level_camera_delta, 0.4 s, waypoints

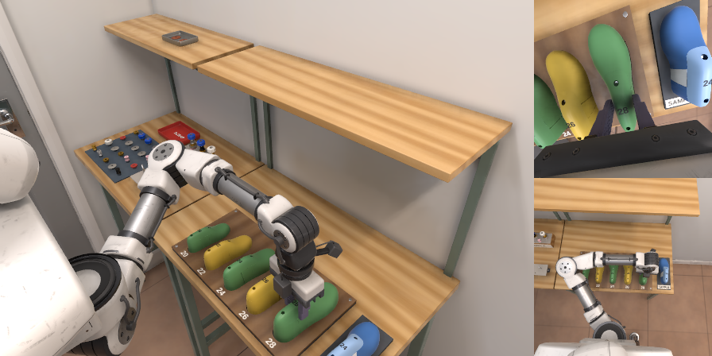R 21 694 487, 0 100 1, 60 1 -80, 34. Base. Camera 765, -3 59 81, 100 6 0

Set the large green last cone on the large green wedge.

R500500500500500500511 B500500500
